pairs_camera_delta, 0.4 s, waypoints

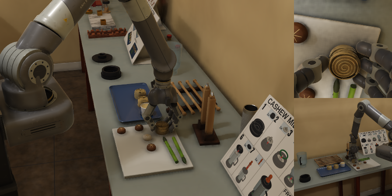R 58 106 1504, -1 87 49, 95 -15 28, 49, tips 0 -35 176, 30 29 177, 0 38 179, -30 29 177. Base. Camera 1672, 0 -87 -49

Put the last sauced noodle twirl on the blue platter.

position x=-3 y=-45 z=-11 rotation rx=-0.2 ry=+0.3 rz=-0.5 grip=-14 thumb thumb_x=+0 thumb_y=+6 thumb_z=-1 index index_x=+0 index_y=+0 index_z=+0 middle middle_x=+0 middle_y=-9 middle_z=-1 ring ring_x=+0 ring_y=+0 ring_z=+0 | base forward=+0 left=+0 turn_left=+0.0
